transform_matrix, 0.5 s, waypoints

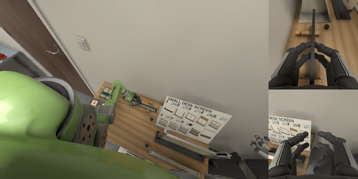R 387 -519 1102, 74 20 -64, 26 -97 -1, 25, tips 19 -21 146, 18 21 146, -18 20 147, -18 -21 146. L 461 142 818, 1 -74 -67, -100 -1 -1, 0, tips 18 6 146, 18 -8 147, -18 -8 146, -18 6 146. Base. Camera 97 27 1658, 49 21 -85, 40 -92 0
right matrix: 0.621 0.258 0.740 0.387 0.162 -0.966 0.202 -0.519 0.767 -0.006 -0.641 1.102; gripper: 0.025; thumb: 0.019 -0.021 0.146; index: 0.018 0.021 0.146; middle: -0.018 0.020 0.147; ring: -0.018 -0.021 0.146
left matrix: 0.000 -1.000 0.012 0.461 -0.672 -0.009 -0.740 0.142 0.740 -0.008 -0.672 0.818; gripper: 0.000; thumb: 0.018 0.006 0.146; index: 0.018 -0.008 0.147; middle: -0.018 -0.008 0.146; ring: -0.018 0.006 0.146
base: 0.000 0.000 0.000

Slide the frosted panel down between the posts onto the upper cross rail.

right matrix: 0.620 0.258 0.741 0.387 0.162 -0.966 0.201 -0.519 0.768 -0.005 -0.641 1.102; gripper: 0.026; thumb: 0.019 -0.020 0.146; index: 0.018 0.020 0.147; ring: -0.018 -0.020 0.146
left matrix: 0.006 -1.000 0.008 0.461 -0.670 -0.010 -0.742 0.141 0.742 0.000 -0.670 0.925; thumb: 0.018 -0.018 0.132; index: 0.018 0.026 0.124; middle: -0.018 0.024 0.125; ring: -0.018 -0.027 0.124
